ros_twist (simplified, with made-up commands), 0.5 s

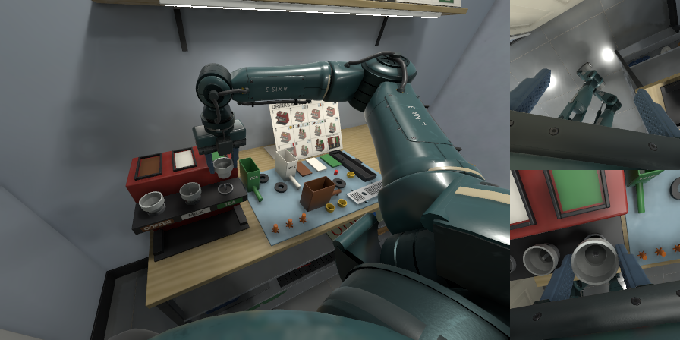R 462 -188 250, 17 -4 -98, -18 -98 1, 53. L 340 400 350, 0 -1 -100, 64 -76 1, 110. Base. Head -34 38. Camera 101 -48 529, 65 -44 -62, -56 -83 0

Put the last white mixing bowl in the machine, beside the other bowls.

right_twist: {linear: {x: -0.003, y: 0.007, z: -0.039}, angular: {x: 0.00, y: 0.00, z: -0.02}}
right_gripper: {position: 0.043}
left_twist: {linear: {x: 0.000, y: 0.000, z: 0.000}, angular: {x: 0.00, y: 0.00, z: 0.00}}
left_gripper: {position: 0.110}
cmd_vel: {linear: {x: 0.000, y: 0.000}, angular: {z: 0.000}}
head: {pan: 0.00, tilt: 0.00}
